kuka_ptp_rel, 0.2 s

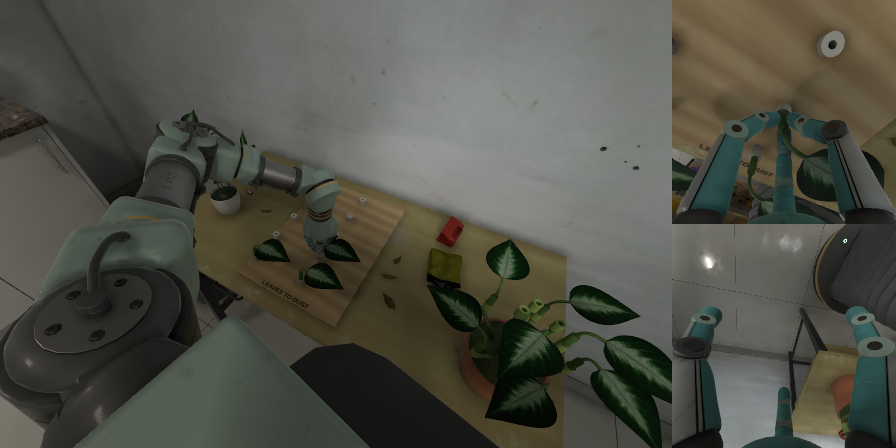R joints 81 98 -94 137 -128 96 110, 252 -431 200, 0 0 -100, 17 99 0, 142, tips 0 -82 147, 71 41 147, -71 41 147. L joints 78 60 -110 93 -122 73 -3, 448 418 54, -1 6 -100, 94 -34 -3, 9, tips 0 12 147, 12 -7 148, -11 -6 148. Torso joints 394. Base. Head 40 46. Camera 85 51 700, 53 45 -72, 64 -77 0

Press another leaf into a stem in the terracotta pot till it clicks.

L: PTP_REL {A1 0.00, A2 -0.02, A3 -0.01, A4 -0.05, A5 0.03, A6 -0.01, A7 -0.03}
L: GRIP(0.0)
L: SET_thumb({thumb_x 0.0, thumb_y -5.9, thumb_z -3.9})
L: SET_index({index_x -8.8, index_y 5.3, index_z -6.7})
L: SET_middle({middle_x 9.4, middle_y 5.3, middle_z -6.7})
